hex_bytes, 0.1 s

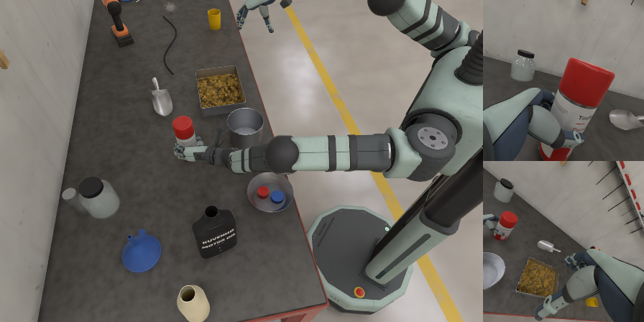R 38 527 884, 1 100 0, -97 1 26, 81, tips 13 -10 103, 17 87 105, 3 89 105, -10 90 102. L -193 831 687, -39 37 84, 91 0 42, 60, tips 13 -6 105, 17 -78 107, 3 -77 105, -11 -77 102. Camera 910, -1 81 59, 100 1 0

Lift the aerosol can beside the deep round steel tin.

8008008008008008000008008008008008008008008008008008008008868A98547DD8067F970A800800800800800800800800800800800800
